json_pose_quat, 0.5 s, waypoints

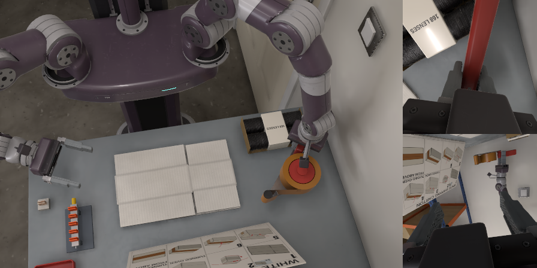R 298 -194 180, 37 92 -16, -93 38 2, 94. L 316 435 108, -11 8 -99, 60 80 0, 26. Base. Camera 722 43 1205, -41 9 -91, 18 98 1
{"right": {"position": [0.298, -0.194, 0.180], "rotation": [0.533, -0.419, 0.636, 0.369], "gripper": 0.094}, "left": {"position": [0.316, 0.435, 0.108], "rotation": [0.064, -0.313, -0.947, -0.021], "gripper": 0.026}, "base": [0.000, 0.000, 0.000]}

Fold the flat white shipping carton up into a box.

{"right": {"rotation": [0.534, -0.419, 0.635, 0.369]}, "left": {"position": [0.394, 0.445, 0.067], "rotation": [0.061, -0.117, -0.991, -0.010], "gripper": 0.000}}
